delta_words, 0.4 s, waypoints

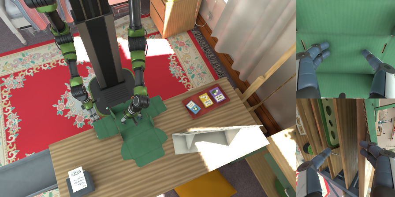R -320 1370 482, 46 53 -71, 20 -85 -50, 69, tips 0 -44 146, 12 41 146, -12 43 146. L -87 1319 463, 1 100 0, -92 1 -39, 80, tips 0 49 145, 12 -48 146, -12 -47 146. Base. Camera 2198, 1 91 42, 100 -1 0

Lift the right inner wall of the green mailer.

R right 33 up 70 away 7 tipaway 18 cw 1 tipright 11 open 2i500504500m500500500 L down 9 away 3 tipaway 0 close 5t500499501i500503500m500503501 B500500500
